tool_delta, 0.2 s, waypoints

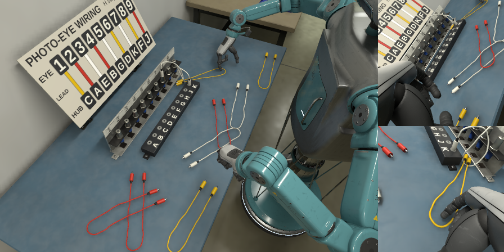R 196 882 1040, 32 92 -22, -91 23 -35, 51, tips 15 1 124, 15 92 125, 7 44 74. L 119 715 370, 0 100 0, 59 0 -81, 14, tips 17 -26 107, 17 -68 107, 6 -43 75. Base. Camera 909, 0 80 60, 100 0 0

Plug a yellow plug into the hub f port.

R498486503500500500499t500500500i500500500m500500500 L500500500500500500499t500500500i500500500m500500500 B500500500
